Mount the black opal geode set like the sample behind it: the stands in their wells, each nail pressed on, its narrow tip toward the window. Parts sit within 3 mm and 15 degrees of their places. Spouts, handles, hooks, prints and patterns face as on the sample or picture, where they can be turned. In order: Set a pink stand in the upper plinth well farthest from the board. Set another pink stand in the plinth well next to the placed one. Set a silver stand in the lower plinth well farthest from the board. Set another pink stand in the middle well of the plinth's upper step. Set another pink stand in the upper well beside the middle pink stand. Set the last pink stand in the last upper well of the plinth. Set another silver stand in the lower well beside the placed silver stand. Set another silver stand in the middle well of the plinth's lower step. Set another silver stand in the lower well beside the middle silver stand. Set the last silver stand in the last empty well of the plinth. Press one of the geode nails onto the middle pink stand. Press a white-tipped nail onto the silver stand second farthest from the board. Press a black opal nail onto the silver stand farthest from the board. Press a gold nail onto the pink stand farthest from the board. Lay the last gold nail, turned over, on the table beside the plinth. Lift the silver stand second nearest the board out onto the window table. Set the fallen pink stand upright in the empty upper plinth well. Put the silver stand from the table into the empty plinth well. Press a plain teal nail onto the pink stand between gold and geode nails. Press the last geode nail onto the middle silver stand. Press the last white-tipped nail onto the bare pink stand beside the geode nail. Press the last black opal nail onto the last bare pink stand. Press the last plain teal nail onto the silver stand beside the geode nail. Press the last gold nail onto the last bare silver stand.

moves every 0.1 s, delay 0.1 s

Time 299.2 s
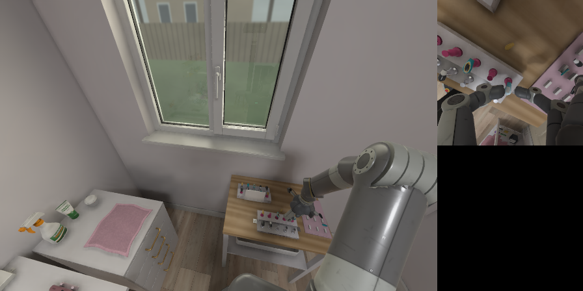C538 R605707348501600501594499533017t500478658i530624657m500519660r470623658e585556296

R500501499508500503500
R500501499512500504500
R500500500514500504500e523498475
R501500499515500505500
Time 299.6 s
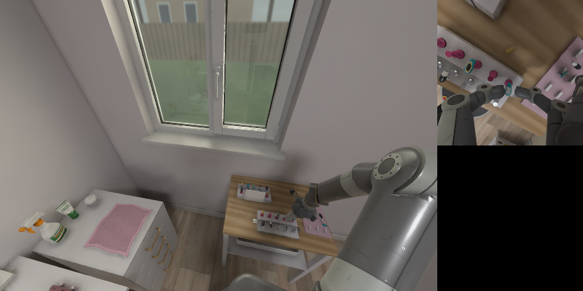C538 R605708348496599517594498533017t500478658i530624657m500519660r470625656e593554289

R500501499515500505500e535505467
R501501499515501505500
R500501499514501505500
R500501499514500505500
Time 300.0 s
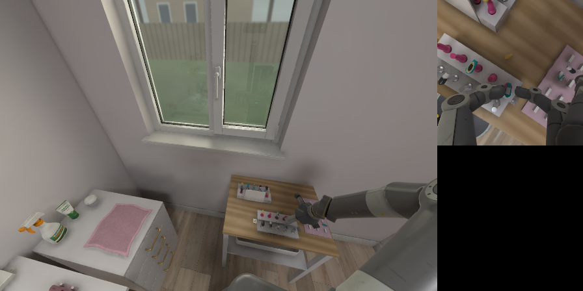C538 R605708348489591539595497532017t500478658i530624657m500519660r470625656e608558274

R500501499514500505500
R500500500515500506500
R499500500516500506500
R500501499517500506500
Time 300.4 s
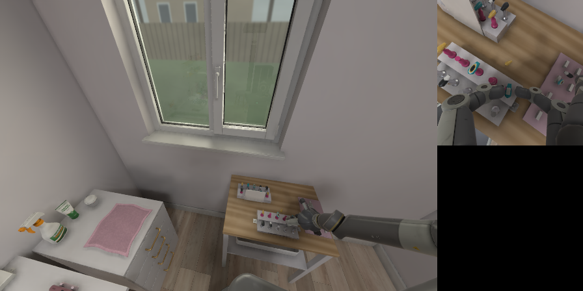C538 R605708349483580558595497532017t500478658i530624657m500519660r470625656e626572253

R500501499517501506500
R500501500517501506500
R499501500516500506500
R500501500516500505500
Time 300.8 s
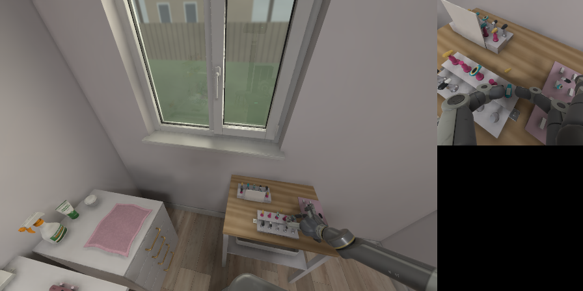C538 R605708349478562575595498531017t500478658i530624657m500519660r470625656e638598226

R500501499516501505500
R499501499515501506500
R500501499515500506500
R500502500515500505500e477576458
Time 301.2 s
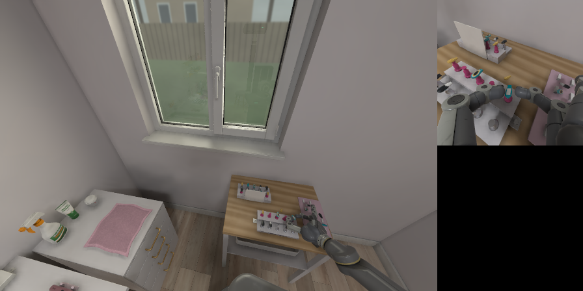C538 R605708349474542587596498529017t500478658i530624657m500519660r470625656e635630203

R499501500515501505500
R499501500514501505500
R500501500510500504500
R500500500
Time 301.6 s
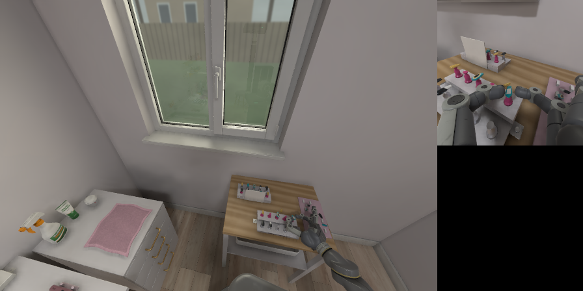C538 R605708349473524593596499529017t500478658i530624657m500519660r470625656e623657192

hold
R499500500500500500500
hold
Rt500501500m500499500
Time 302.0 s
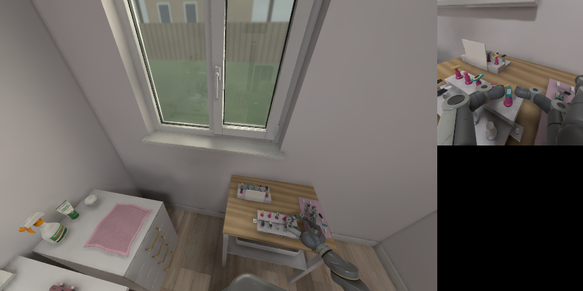C538 R605708349473524593596499529017t500478658i530624657m500519660r470625656e622658191

Rt500505500m500495500
R499501499
Rm500495500
Rt500504500m500495500
Rt500499500i500499501m500498499r500498502
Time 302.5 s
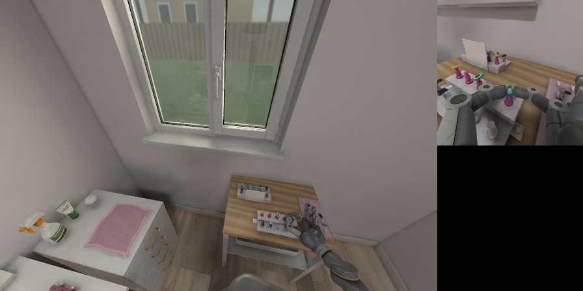C538 R604708349473524593596499529009t500483658i530624657m500514661r470625656e622658191

Rt500500499i500496504m500498498r500494505
R500499500i500495505r500493506
R500498500t500502499i500493506m500496498r500492506
R500496499498500499500i500493506r500493505
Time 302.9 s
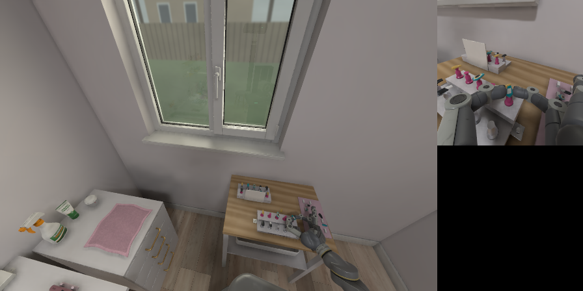C538 R604708349473524593596499529009t500482657i530621660m500514660r470620661e622658191

R501494498496500499500i500495504m500497499r500493505
R501495499496500499500i500496503
R500497500i500499500r500496503
R499499500i500499500
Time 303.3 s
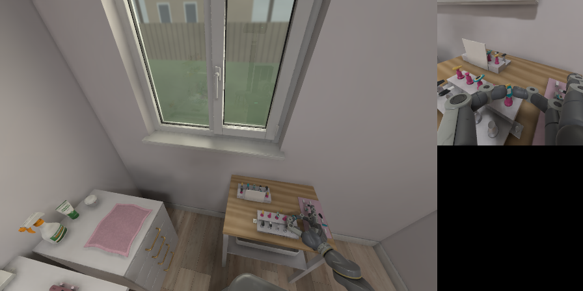C538 R605706348473529592596499529008t500482657i530614666m500513660r470612667e626650193

Ri500498501
Ri500496502
R501497499496500499500
R501492497491500497500
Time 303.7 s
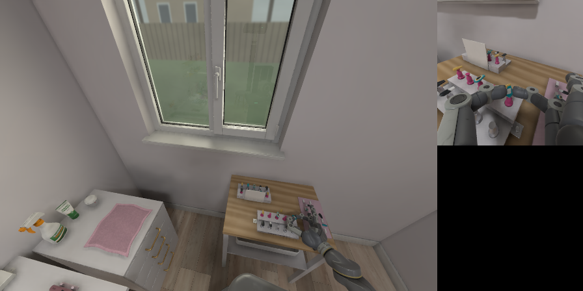C538 R604706348473530592596499528008t500482658i530611667m500513660r470610668e628647193

R501487499490499496500
R501484502493499496500
R502487504492497496500
R505493507489494494500
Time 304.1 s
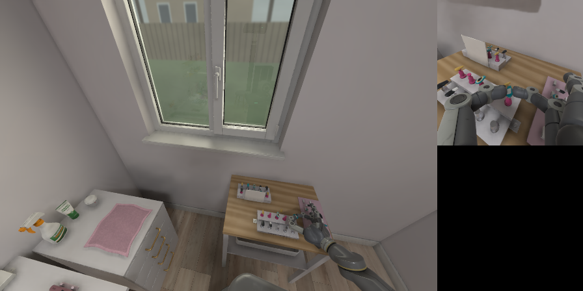C538 R605700348474543587595498530008t500482658i530610667m500513660r470610668e635622203

R505496510486493493500
R506497511485493491500e502431555
R505497511485492490500
R506498511484491489500
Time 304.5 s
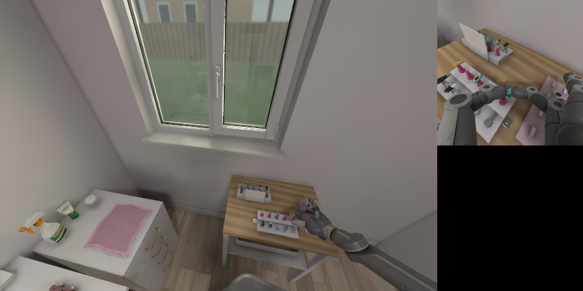C538 R608699352472565571590493543008t500482658i530610667m500513660r470610668e636593226

R507498513482490486500e478438567
R507497515481489483500e471445569
R507497516482488481500e467455566
R507498516483487479500e467466561
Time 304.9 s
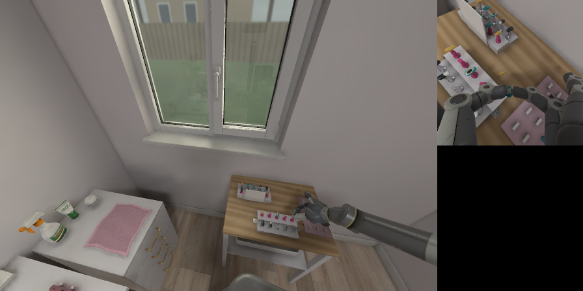C538 R611698358480586546579487559008t500482658i530610667m500513660r470610668e626571254

R507499515484487478500e470477554
R507499514485488478500e470484550
R507500513486488477500e465485550
R506501513487487477500
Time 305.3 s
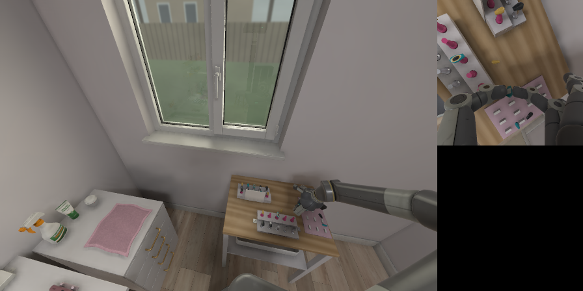C538 R614698364503597524561479577008t500482658i530610667m500513660r470610668e612563275

R505501514489486476500
R506501513490485474500
R506502513491485474500e460499542
R506502512492484474500e463504538
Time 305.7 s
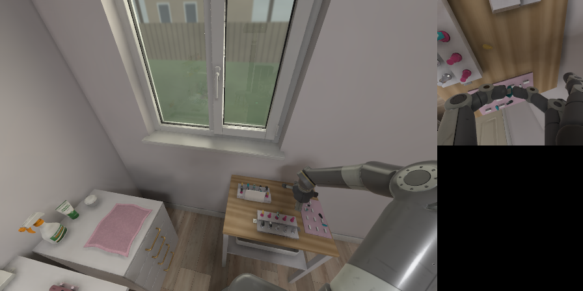C538 R618698370534593514533474591008t500482658i530610667m500513660r470610668e596560294

R506504511493484473500e464507536
R506505511495484473500e465511535
R505516509496485475500e468519538
R504532507497487480500e475531540
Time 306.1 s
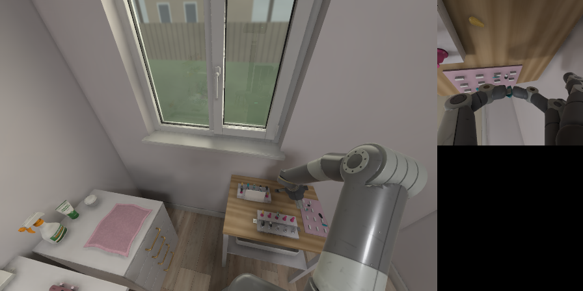C538 R621700376563575519501474597008t500482658i530610667m500513660r470610668e581565309

R503545504499492487500
R502551500499496494500
R501542496
R501526496
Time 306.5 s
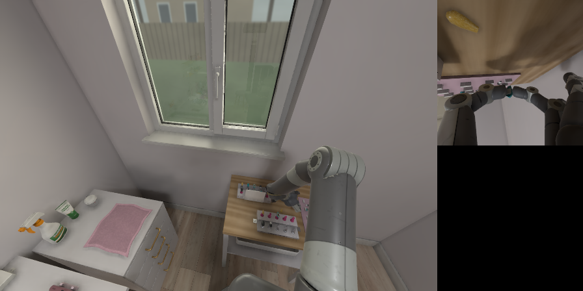C538 R622718377570568523491476597008t500482658i530610667m500513660r470610668e578580321

R500512497500500500500
hold
hold
hold
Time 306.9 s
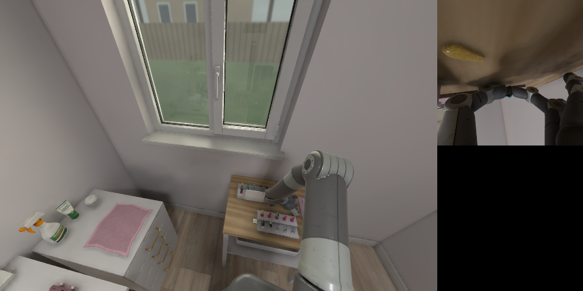C538 R622721377570567524491476597008t500482658i530610667m500513660r470610668e578583323

hold
hold
R500501500499500500500
R500502500498500500500
R499502500498500500500
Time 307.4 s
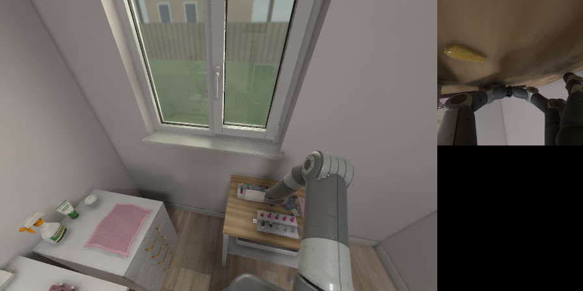C538 R622721377570568522491478597008t500482657i530610667m500513660r470610668e578583323

R499502500498500500500
hold
hold
Rm500498500
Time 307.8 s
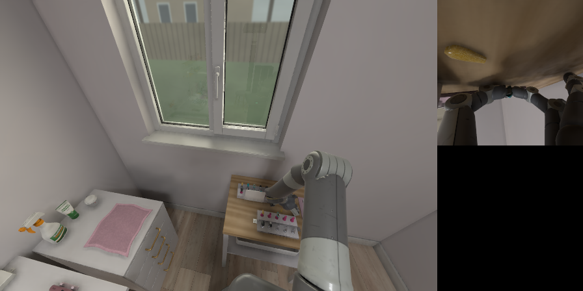C538 R622721377570568521491479597008t500482657i530610667m500513660r470610668e578583323

Rt500501500m500499500
Rt500499500m500501500
Rt500497500m500502499
Rt500496500m500503499
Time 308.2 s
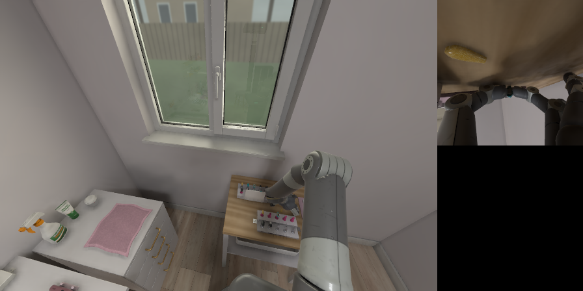C538 R622721377570568521491479597010t500482657i530610667m500515660r470610668e578583323

Rt500494500m500504499
Rt500491501i500507496m500507500r500507495
Rt500491502i500509494r500510493
Rt500491502i500510493r500511492
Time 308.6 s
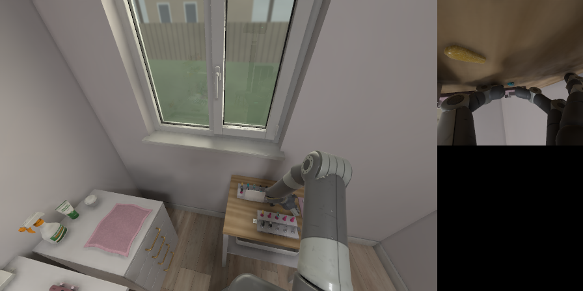C538 R622721377570568521491479597021t500476657i530616664m500521660r470616664e578583323

Ri500508494r500508494
Rt500494501i500506495r500505496
hold
Ri500501499r500501499
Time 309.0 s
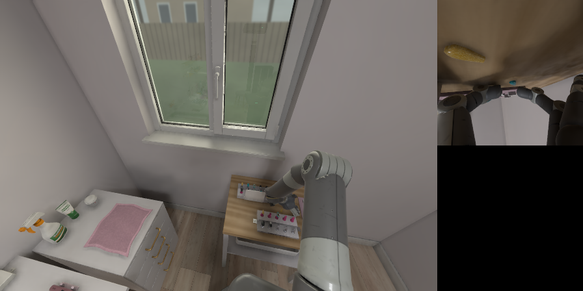C538 R622721377570568521491479597027t500472657i530622659m500523660r470624658e578583323

Ri500504497
Rt500498502
Ri500502498r500502498
R501501498
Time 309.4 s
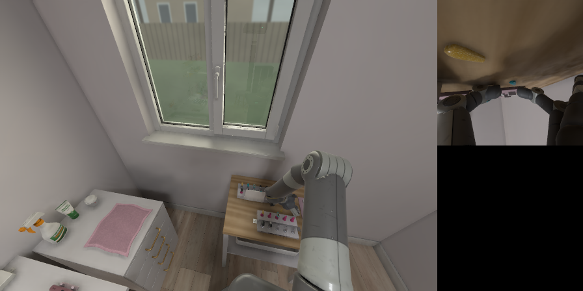C538 R622721377570568521491480597027t500472658i530625657m500523660r470623659e578583323

R501493498500500501500t500499501
R501485499500500503500t500499501
R500482500499499510500t500503500
R500485499497499518500
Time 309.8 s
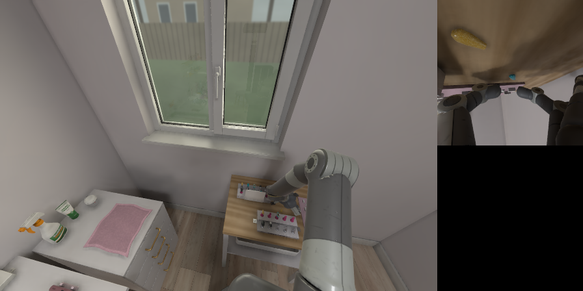C538 R622715376562576520492481598027t500472659i530625657m500523660r470623659e581577318

R501491499495499522500t500503499
R500496499494499522500t500502499
R499498501494498522500e541500472
R500499501494497521500
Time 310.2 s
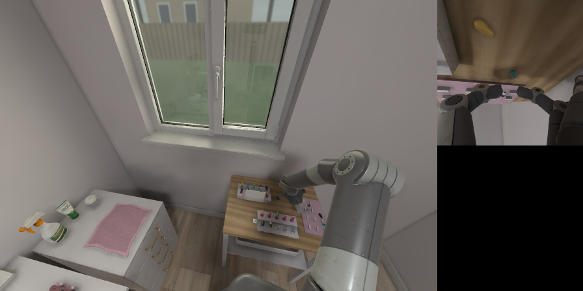C538 R621714376535593513495488599025t500474658i530625657m500523660r470623659e595572307

R502499500494497521500
R500500500493496521500
R500500501492496521500
R500501500494497517500
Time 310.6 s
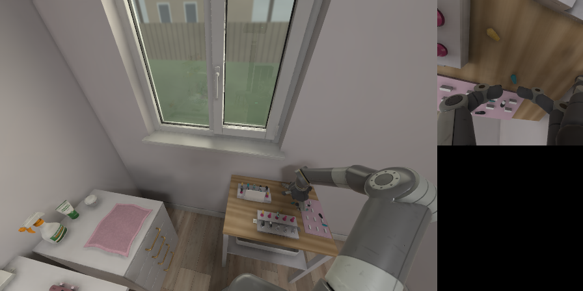C538 R620714376506600504492497600025t500474658i530625657m500523660r470623659e611580298

R499501500497498511500
R499501500
R500500500499500501500
hold
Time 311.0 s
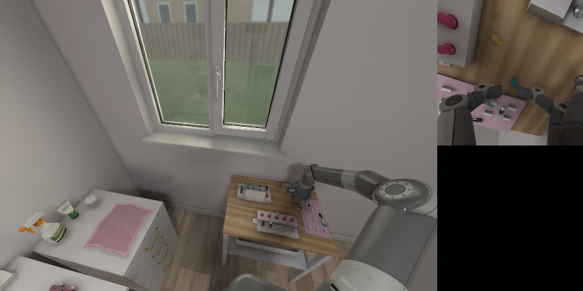C538 R620714376500600502491498600025t500474658i530625657m500523660r470623659e615585296

hold
hold
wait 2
R500503504m500501500
R501506507
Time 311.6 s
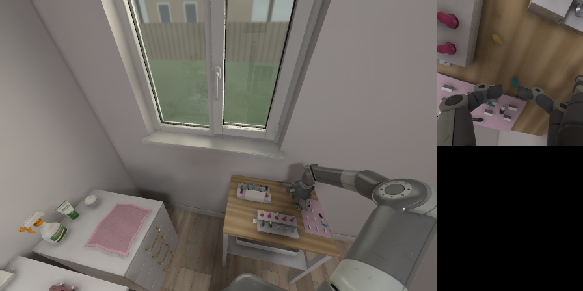C538 R620714376500600502491498600025t500474658i530625657m500523660r470623659e615585297

R501506507
R501504506
R500503503
hold
